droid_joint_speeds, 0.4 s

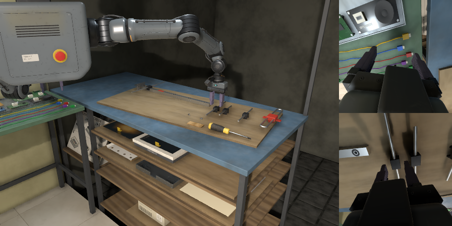R joints 78 112 -112 65 -61 17 104, 58 -808 60, -1 0 -100, -83 -55 0, 45. L joints 35 -13 -22 73 7 -110 19, 569 13 91, 0 0 -100, 0 -100 0, 94. Torso joints 493. Base. Camera -1134 -53 568, 86 -35 -38, -37 -93 0

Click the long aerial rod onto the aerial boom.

[0.06, -0.04, -0.17, -0.01, 0.14, 0.02, 0.06, 0.52, 0.00, 0.00, 0.00, 0.00, 0.00, 0.00, 0.00, 0.00, 0.000, 0.000, 0.000, 0.000]
